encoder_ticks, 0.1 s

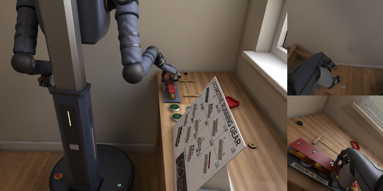R joints -36 11 16 125 -20 -81 78, 240 -442 810, 3 -5 -100, 15 -99 5, 17, tips 17 24 107, 17 69 108, 6 44 68, -10 41 61, -22 41 55. L joints -46 -8 11 114 -27 -39 50, 204 317 706, 0 0 -100, -70 -72 0, 10, tips 15 -29 124, 15 -64 126, 6 -44 74, -10 -40 66, -22 -39 59. Torso joints 780. Base. Camera -1017 -492 1418, 86 14 -49, 17 -99 1
1635,2176,2225,3476,1815,1128,2940,17,17,24,107,17,69,108,6,44,68,-10,41,61,-22,41,55,1529,1957,2174,3344,1742,1603,2614,10,15,-29,124,15,-64,126,6,-44,74,-10,-40,66,-22,-39,59,780,0,0,2048

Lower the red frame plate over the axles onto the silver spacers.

1638,2176,2226,3473,1817,1125,2938,2,17,26,105,18,63,106,6,44,69,-10,41,61,-21,41,55,1529,1958,2174,3344,1742,1604,2615,10,15,-29,124,15,-64,125,6,-44,74,-10,-40,66,-21,-39,59,780,0,0,2048
